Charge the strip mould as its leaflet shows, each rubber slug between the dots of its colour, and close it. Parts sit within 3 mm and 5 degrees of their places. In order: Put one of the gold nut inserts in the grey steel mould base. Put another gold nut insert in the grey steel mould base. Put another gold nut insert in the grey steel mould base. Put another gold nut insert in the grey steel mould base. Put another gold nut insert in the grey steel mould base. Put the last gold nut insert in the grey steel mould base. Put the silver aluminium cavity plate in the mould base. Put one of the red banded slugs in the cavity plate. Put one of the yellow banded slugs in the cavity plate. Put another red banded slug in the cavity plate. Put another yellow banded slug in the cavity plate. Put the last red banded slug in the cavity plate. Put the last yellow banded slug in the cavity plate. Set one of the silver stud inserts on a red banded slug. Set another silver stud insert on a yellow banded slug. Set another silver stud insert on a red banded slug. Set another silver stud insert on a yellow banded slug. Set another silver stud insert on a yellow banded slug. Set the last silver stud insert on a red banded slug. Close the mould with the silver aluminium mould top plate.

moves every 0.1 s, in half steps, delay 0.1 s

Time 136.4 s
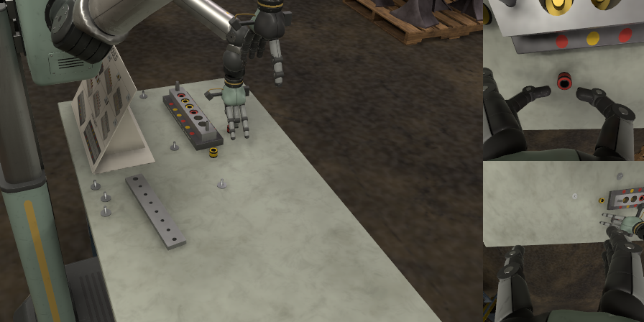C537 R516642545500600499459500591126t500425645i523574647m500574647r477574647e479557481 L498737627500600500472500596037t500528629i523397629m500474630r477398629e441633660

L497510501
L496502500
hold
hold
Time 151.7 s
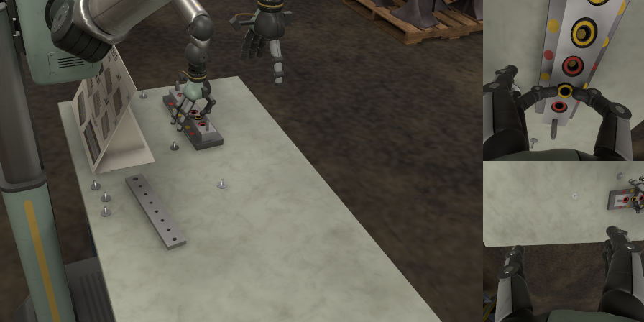C537 R516642545500600499459501591126t500425645i523574647m500574647r477574647e479557481 L468733625500600500581500559019t500521629i523422645m500485630r477419644e431624677

Lt500499499m500501499
L497496501t500501500m500499500
hold
Lt500502500m500499500
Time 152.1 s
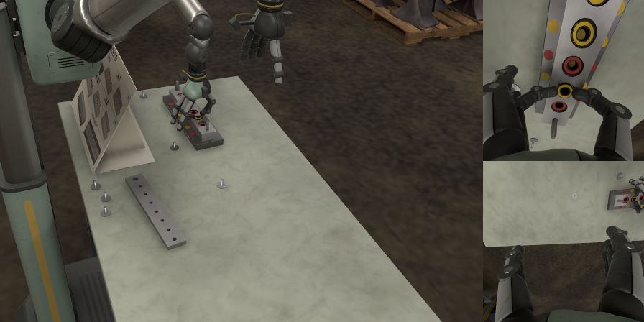C537 R516642545500600499459500591126t500425645i523574647m500574647r477574647e479557481 L468732625500600500581500559019t500522629i523422645m500485630r477419644e431623677

Lt500503500i500491496m500495500r500492495
L498496499t500503500i500486493m500494500r500487492
L496482498t500501500i500483490r500484489e501486503
L492468494500494500500i500486490r500487491e504476502
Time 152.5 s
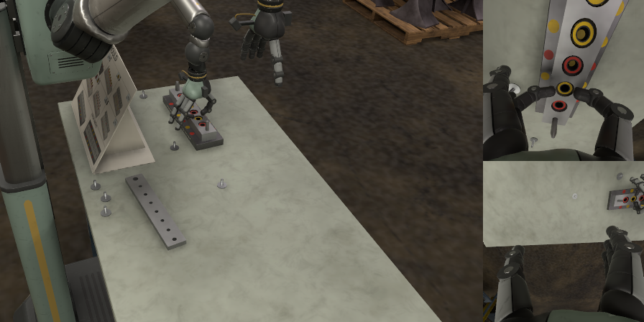C537 R516642545500600499459501591126t500425645i523574647m500574647r477574647e479557481 L468732625500600500581500559027t500524629i523412640m500480630r477410639e431623677

L486470484500482500500i500489492r500491493e502488501
L481482472500472500500i500493494r500494495e506502494
L478496465500468500500i500496497
L478502465500466500500
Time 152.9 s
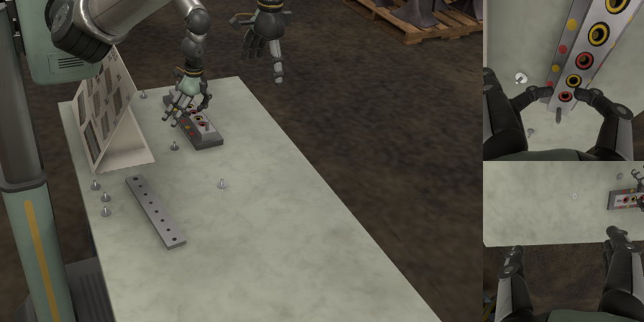C537 R516642545500600499459501591126t500425645i523574647m500574647r477574647e479557481 L466727622500600500573500569028t500524629i523398630m500478630r477399631e432621677

L476506465500464500500i500497497
L476508465500464500500i500498498
L475506466500466500500
L473506465500466500500i500498498
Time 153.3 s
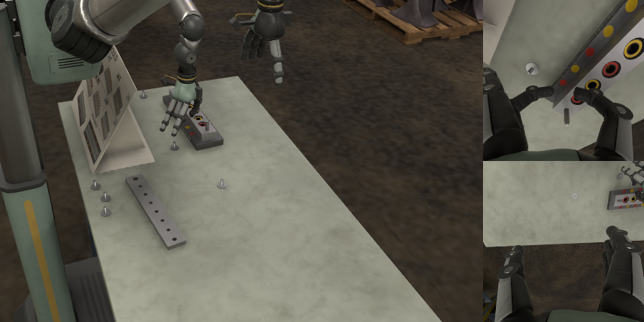C537 R516642545500600499459500591126t500425645i523574647m500574647r477574647e479557481 L461728613500600500549500587028t500524629i523399631m500478631r477398629e434625674

L473508465500464500500
L473508465500464500500e516504479
L473506465500466500500e520494475
L474506468500468500500e517500477
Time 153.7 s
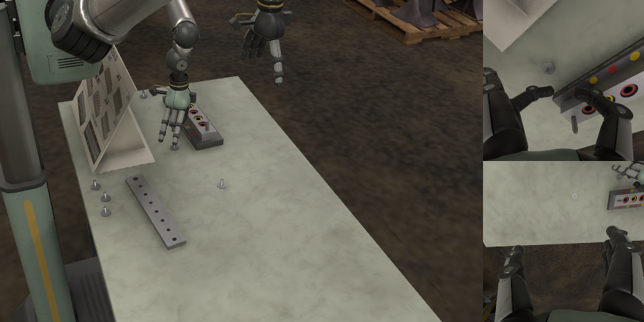C537 R516642545500600499459501591126t500425645i523574647m500574647r477574647e479557481 L456730605500600500524500597028t500524629i523399631m500478631r477398629e436628669

L478506473500474500500e509512482
L483506480500480500500e505516487
L490508488500486500500e503514490
L495514493500490500500e502512492
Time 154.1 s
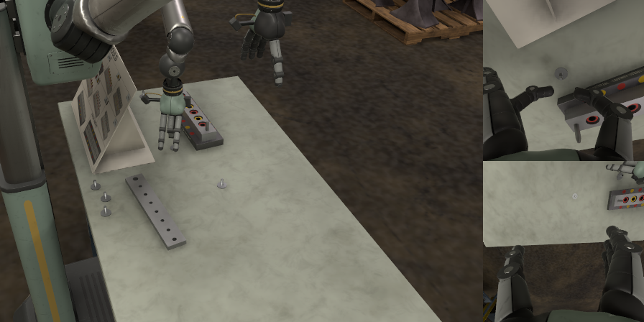C537 R516642545500600499459500591126t500425645i523574647m500574647r477574647e479557481 L452731600500600500506500600028t500524629i523399631m500478631r477398629e439630665

L500514496
L503510499
hold
hold
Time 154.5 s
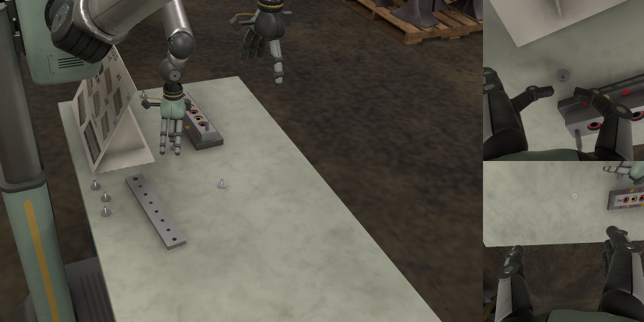C537 R516642545500600499459500591126t500425645i523574647m500574647r477574647e479557481 L452734599500600501503499600028t500524629i523399631m500478631r477398629e439632663

hold
L498518499t500496500i500498498m500503500
L501538498t500495500m500505500
L498544499498498499500
L497538501t500501500i500498498m500501500
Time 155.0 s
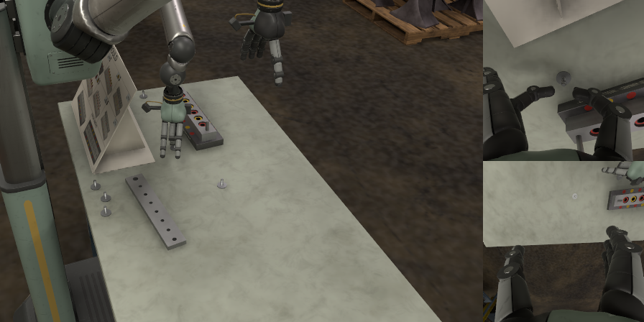C537 R516642545500600499459500591126t500425645i523574647m500574647r477574647e479557481 L453738599500600500503500600024t500522629i523400631m500481631r477398629e439635662

L496526503t500499499i500499499m500504498r500502502
L497516501t500499500i500498498m500501500r500499500
L497508501t500499500m500501500
Lt500498499i500499499m500504499r500502501
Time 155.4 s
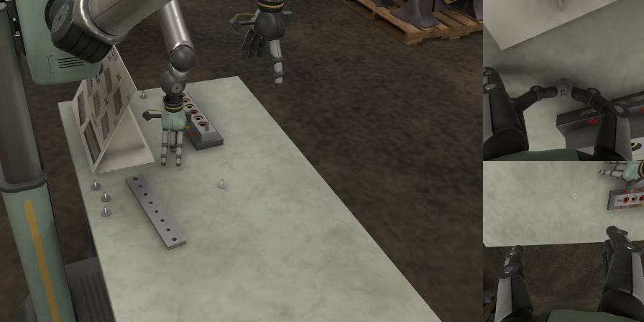C537 R516642545500600499459500591126t500425645i523574647m500574647r477574647e479557481 L453745599500600500502500600019t500520629i523401632m500484630r477398630e437639662

Lt500499500i500497497m500500501r500500499
Li500496496m500499501r500497498
Lt500499501i500496496m500500501r500496496
Lt500495500m500505500r500497497
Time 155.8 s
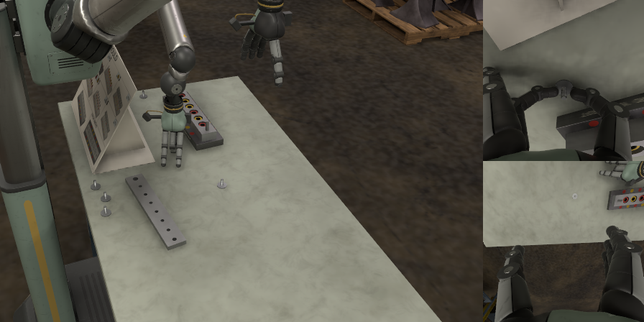C537 R516642545500600499459500591126t500425645i523574647m500574647r477574647e479557481 L453745599500600500502500600017t500519628i523401632m500485630r477401632e437639662

Lt500495500
Lt500495500m500505500
Lt500496500m500505500
Lt500496500m500505500
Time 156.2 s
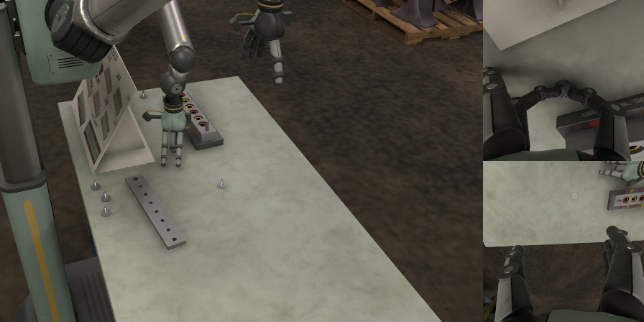C537 R516642545500600499459500591126t500425645i523574647m500574647r477574647e479557481 L453745599500600500502500600008t500515629i523401633m500489631r477398629e437639662

Lt500501500m500501500
Lt500499499i500497497m500503498r500501501
Lt500498498i500501500m500505497r500506505
Li500503502
Lt500497498i500503502m500505497r500506505
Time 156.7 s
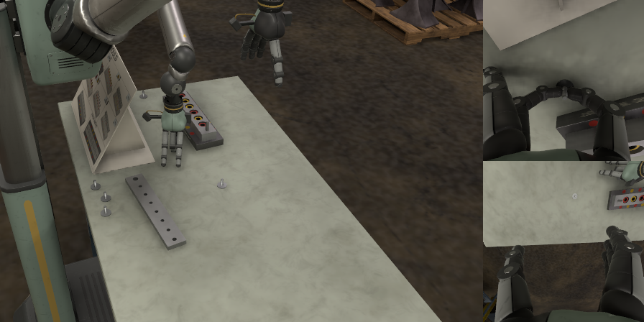C537 R516642545500600499459500591126t500425645i523574647m500574647r477574647e479557481 L453745599500600500502500600004t500514629i523403634m500492631r477399631e437639662

Li500503502r500506505
Li500502502r500507505
L497498501t500497499r500507505
L497492501i500502501
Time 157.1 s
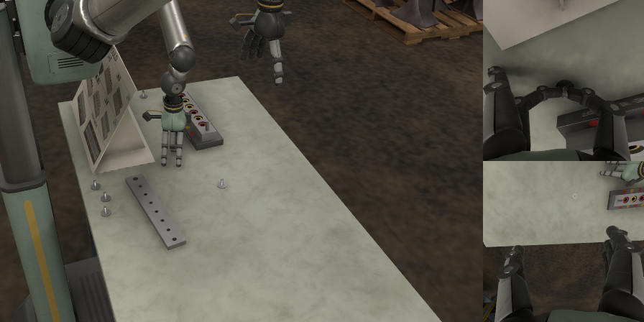C537 R516642545500600500459500591126t500425645i523574647m500574647r477574647e479557481 L453745599500600499502501600003t500513628i523407637m500492630r477407637e437639662

L499482502r500506504
L498466508500502500500i500502501m500505498
L497450519500508500500i500504503
L496444546500516500500i500505503
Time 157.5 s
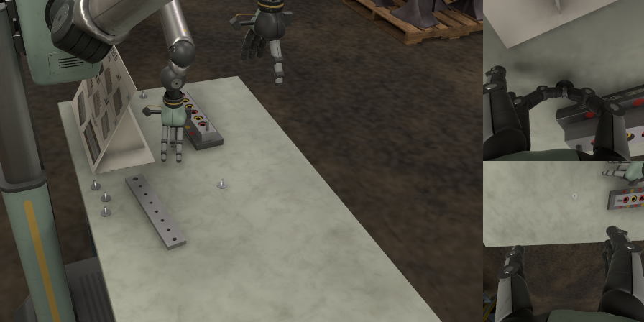C537 R516642545500600499459500591126t500425645i523574647m500574647r477574647e479557481 L453740600500600499503501600003t500513629i523409639m500492630r477413641e437637664

L495446570500524500500i500503502e474444558
L495456586500530500500e463442566
L495466595500534500500i500501500r500501500
L495476595500534500500
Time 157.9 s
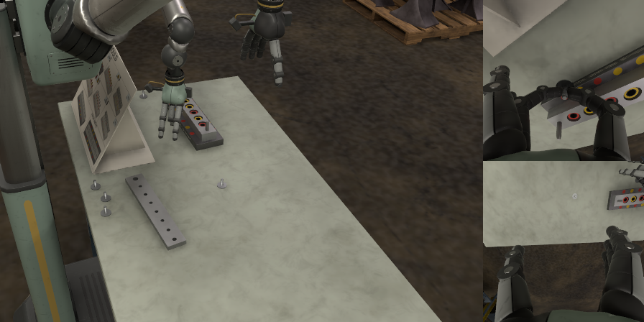C537 R516642545500600499459500591126t500425645i523574647m500574647r477574647e479557481 L452729616501600499523501597003t500513629i523413641m500492631r477413641e432625676

L495478595500534500500r500501501
L495482595502534501500i500503501r500503502
L496484593502534501500m500505497r500502501
L499488595500534500500r500500499
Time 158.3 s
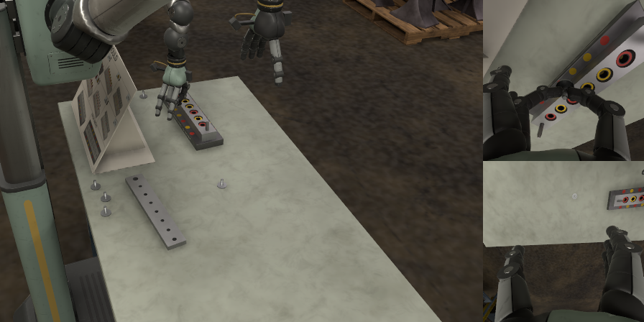C537 R516642545500600499459500591126t500425645i523574647m500574647r477574647e479557481 L452725636500600500547500588003t500513629i523416642m500492631r477416643e418618689

L498492594500534500500i500501501r500500499e446472533
L498498585501532498500r500502501
L501504571501526498500
L499516549502518501500
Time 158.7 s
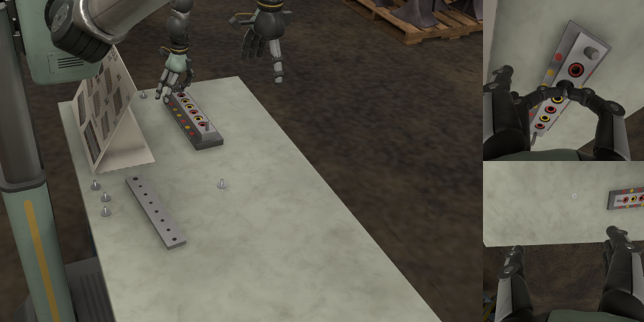C537 R516642545500600499459501591126t500425645i523574647m500574647r477574647e479557481 L452724656500600499567500574003t500513629i523418643m500492631r477417643e406612697

L499522527502510501500
L500522509m500504498r500499500
L500518500t500498499i500497498m500503498r500497498
L499510497501500498500i500495497r500495497
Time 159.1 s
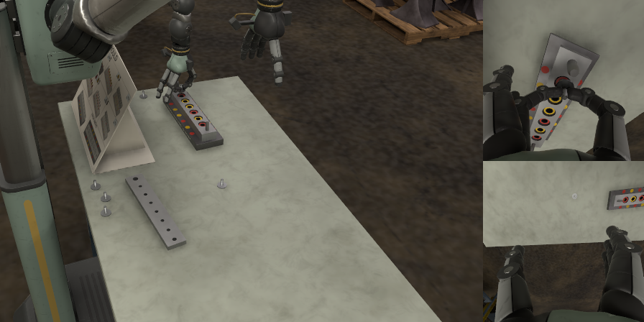C537 R516642545500600499459501591126t500425645i523574647m500574647r477574647e479557481 L452728661500600500572501569003t500513629i523418643m500492631r477418643e404614698

Li500494496r500494496
Li500495497r500495497
hold
hold
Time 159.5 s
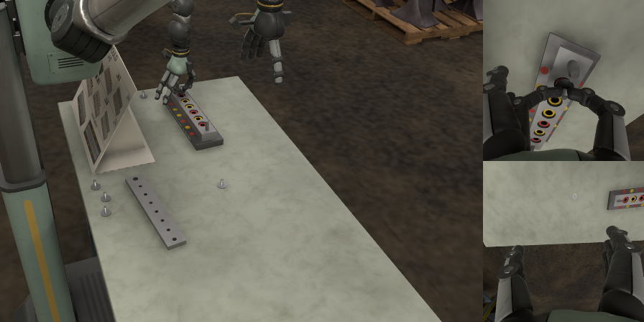C537 R515642545500600499459501591126t500425645i523574647m500574647r477574647e479557481 L452730661500600500572500569004t500513629i523411639m500492631r477411639e404615698

L498498499
Li500498499r500498499
L497498496
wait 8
L497504496
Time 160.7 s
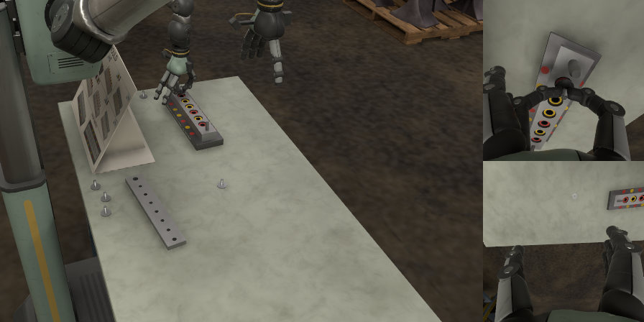C537 R516642545500600499459501591126t500425645i523574647m500574647r477574647e479557481 L452730661500600500572500569004t500513629i523409638m500492631r477409638e404615698

L498508495
L497510496
L498508499
L498508499
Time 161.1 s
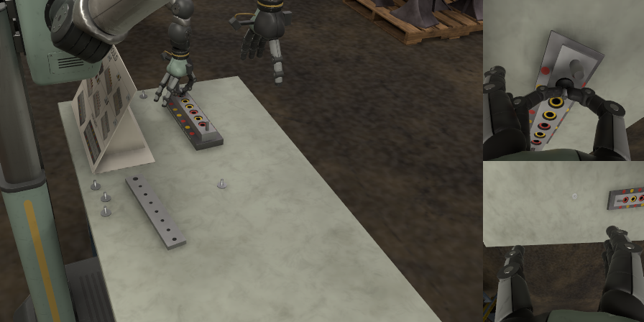C537 R516642545500600499459501591126t500425645i523574647m500574647r477574647e479557481 L452732660500600500572500569004t500513629i523409638m500492631r477409638e405616697

L498506499
L498504499
hold
hold
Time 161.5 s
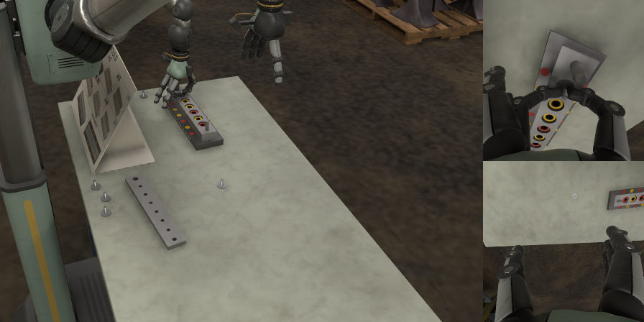C537 R516642545500600499459501591126t500425645i523574647m500574647r477574647e479557481 L452733660500600500572500569003t500513629i523409638m500492630r477409638e405617697

L498498499t500499500m500502499
Lt500500501m500501500
Lt500501500m500499500
hold
Lt500502500m500499500
Lm500499500
Lt500506500i500499500m500494500r500499500
L497496501t500507500i500494496m500491500r500494496
L497480501t500507500i500492494m500493500r500492494
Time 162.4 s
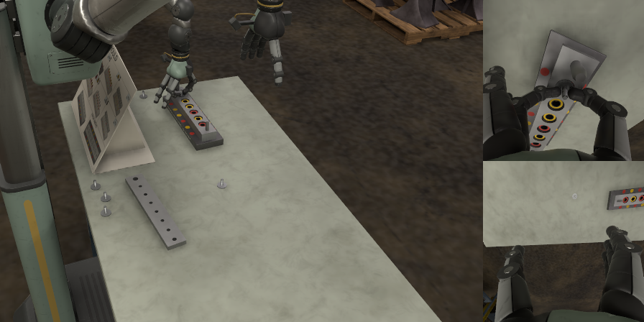C537 R516642545500600499459501591126t500425645i523574647m500574647r477574647e479557481 L452733660500600500572500569011t500517629i523407637m500488630r477407637e405617697

L497466501500502500500t500503500i500495496m500497500
L488462505500512500500t500499500i500496497r500496496
L474464511500522500500t500497500i500496496r500496496
L463470519500528500500
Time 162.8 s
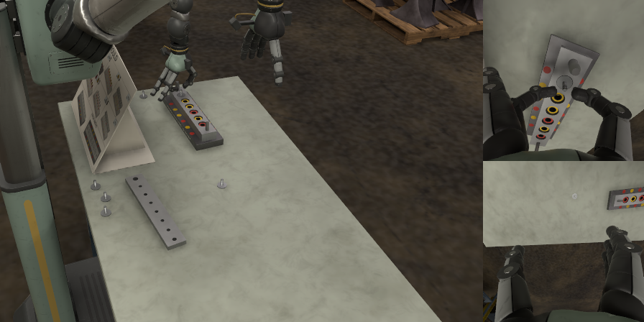C537 R516642545500600499459501591126t500425645i523574647m500574647r477574647e479557481 L450726661500600500576500565020t500520628i523401633m500483630r477402633e403614698

L457476522499534502500i500496496
L454478523499536502500i500498498r500496496
L457480522500536500500
L457486522500536500500e450500514
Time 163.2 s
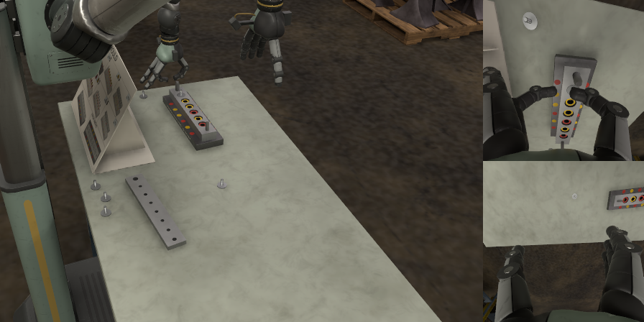C537 R515642545500600499459501591126t500425645i523574647m500574647r477574647e479557481 L441721666500600499590500543018t500518629i523402633m500483630r477402633e392610702

L457488520500536500500i500495495r500493494e450504512
L457494520500536500500
L459500521500536500500r500496496
L460508520502538501500r500499499
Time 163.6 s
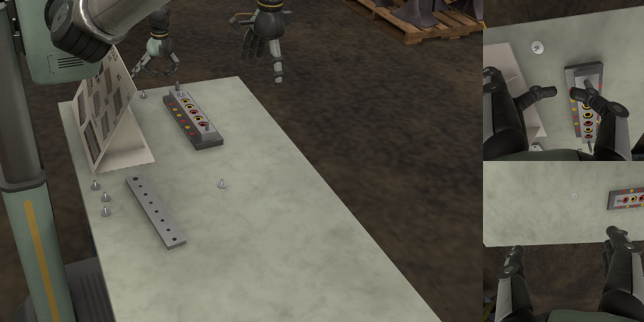C537 R515642545500600499459501591126t500425645i523574647m500574647r477574647e479557481 L434719670500600499598500521018t500518629i523403634m500483630r477398630e380609705

L461512518502538501500
L460520515500536500500r500497498e459518501
L462526516500536500500e461520502
L464530517500536500500r500499499e469518499
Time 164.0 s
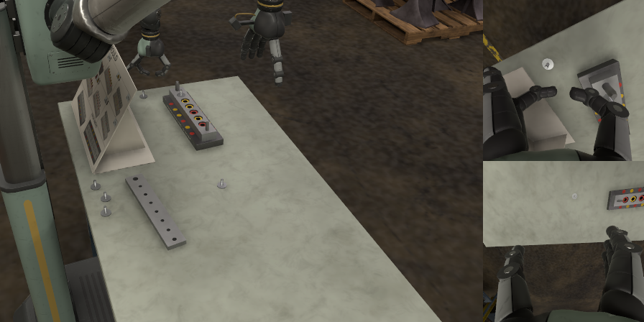C537 R516642545500600499459501591126t500425645i523574647m500574647r477574647e479557481 L425722674500600500600500492018t500518629i523402633m500483630r477398630e371611705

L465532515500534500500e471518498
L472526510500528500500e476518499
L477522508500522500500
L483520502501516498500
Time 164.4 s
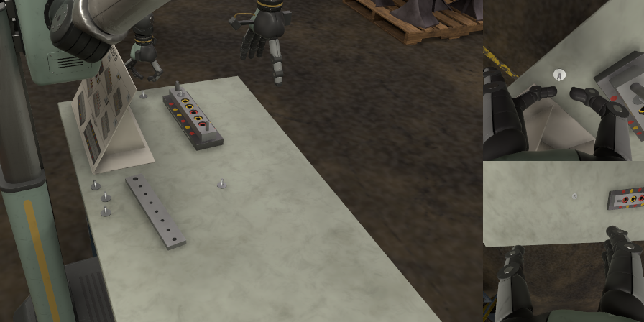C537 R515642545500600499459501591126t500425645i523574647m500574647r477574647e479557481 L418729678499600499595501467018t500518629i523402633m500483630r477397629e364615705

L488520498501510498500
L491516495
L497510494
L498504495
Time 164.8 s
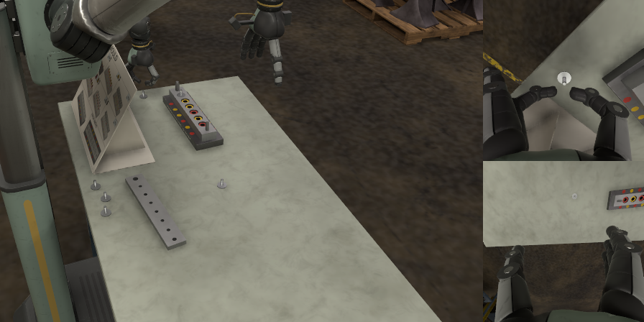C537 R515642545500600499459501591126t500425645i523574647m500574647r477574647e479557481 L415734678500600500591500460018t500518629i523402633m500483630r477397629e362617705

hold
hold
L497518496
L497536494
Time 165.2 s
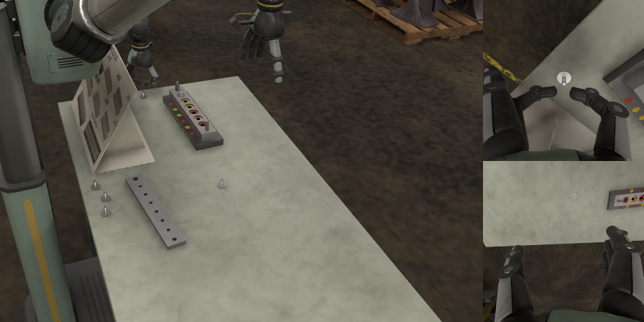C537 R515642545500600499459501591126t500425645i523574647m500574647r477574647e479557481 L415735678500600500592500460018t500518629i523402633m500483630r477397629e363617705

L497542494
L500536496
L499528497
L498516499
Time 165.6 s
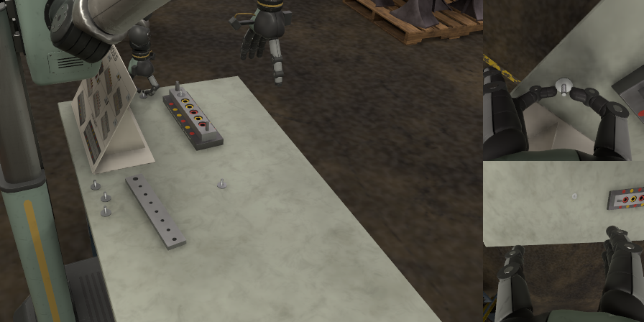C537 R516642545500600499459501591126t500425645i523574647m500574647r477574647e479557481 L415744677499600500592500460018t500518629i523402633m500483630r477397629e367621705

L498506499
hold
hold
hold
Lt500497500m500503500
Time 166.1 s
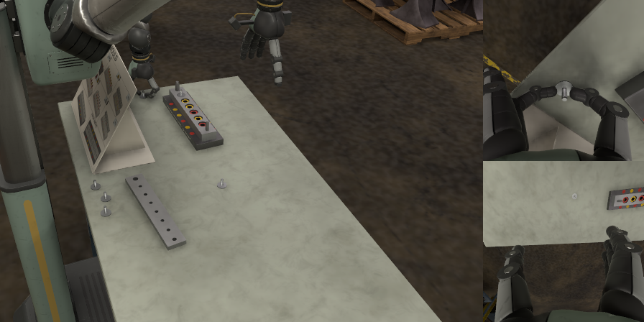C537 R515642545500600499459501591126t500425645i523574647m500574647r477574647e479557481 L415745677500600500592500460018t500518629i523402633m500483630r477397629e368622705

Lt500495500m500505500
Lm500505500
Lt500496500m500505500
Lt500497500m500505500
Lt500497500m500505500
